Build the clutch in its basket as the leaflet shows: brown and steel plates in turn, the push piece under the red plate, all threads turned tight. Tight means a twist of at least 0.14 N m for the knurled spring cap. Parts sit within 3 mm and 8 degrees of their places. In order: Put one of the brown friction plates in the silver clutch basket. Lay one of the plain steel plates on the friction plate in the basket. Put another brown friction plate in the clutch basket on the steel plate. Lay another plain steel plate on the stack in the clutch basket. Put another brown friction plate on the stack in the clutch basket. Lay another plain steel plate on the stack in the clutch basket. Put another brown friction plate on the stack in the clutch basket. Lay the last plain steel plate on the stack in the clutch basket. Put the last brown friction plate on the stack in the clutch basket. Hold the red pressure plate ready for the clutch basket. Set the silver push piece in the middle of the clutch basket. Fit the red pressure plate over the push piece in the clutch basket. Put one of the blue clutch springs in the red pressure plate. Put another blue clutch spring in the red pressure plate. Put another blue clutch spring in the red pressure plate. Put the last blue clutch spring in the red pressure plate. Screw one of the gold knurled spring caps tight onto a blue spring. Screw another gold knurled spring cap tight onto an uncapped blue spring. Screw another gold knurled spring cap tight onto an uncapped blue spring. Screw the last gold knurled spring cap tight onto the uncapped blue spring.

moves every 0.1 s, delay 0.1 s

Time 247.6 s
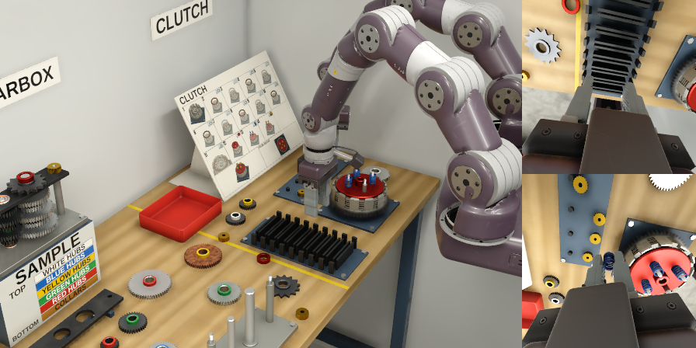C529 R547722672500600501599500483017e584611646 L531720602501600499554500584045e557606572

R531487454500498499500
R530492456500498499500
R528496460499498499500
R522503468e502492488 Le500500499
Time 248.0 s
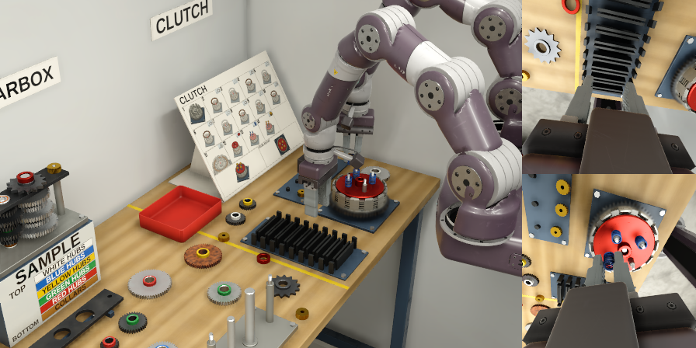C529 R559716654500600501599500486017e591600635 L531720602501600499554500584045e557606572

R515509477
R509508487
hold
hold
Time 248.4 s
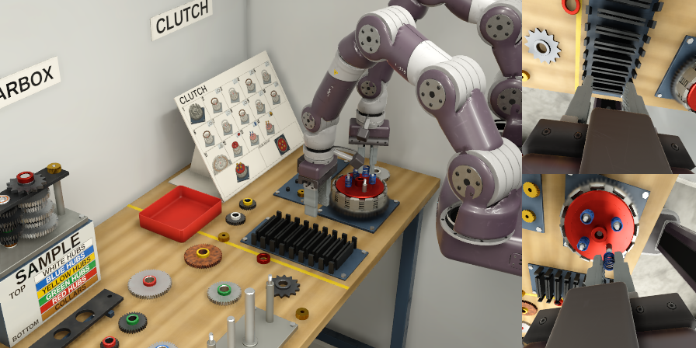C529 R566719644501600500599499487017e591598631 L531720602501600499554500584045e557606572

R501499499
hold
R500502498
R499505498500500501500
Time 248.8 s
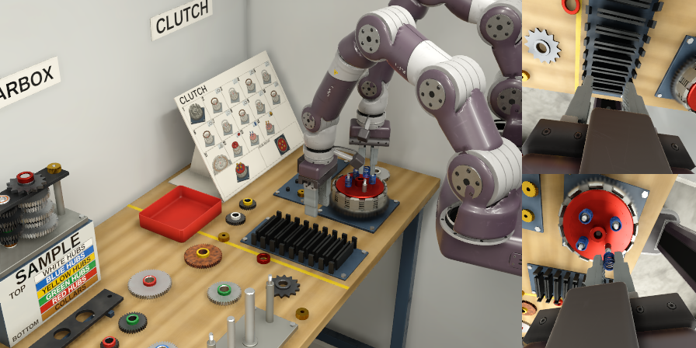C529 R566719644501600500599499487017e591598631 L531720602501600499554500584045e557606572

R500510498
R501513499
R501514499
R500514499
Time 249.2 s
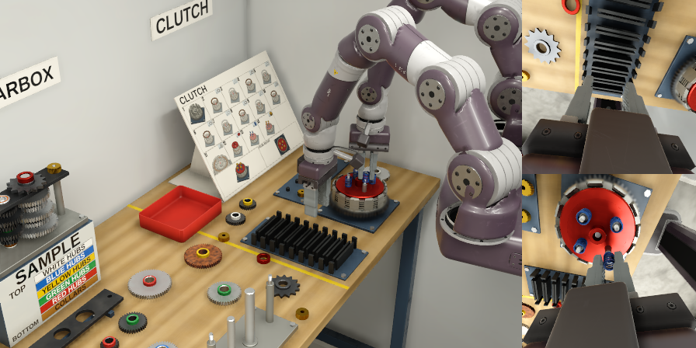C529 R566723643500600500599500487017e589601632 L531720602501600499554500584045e557606572

R501512499
R501508499501500500510
R501504499
hold
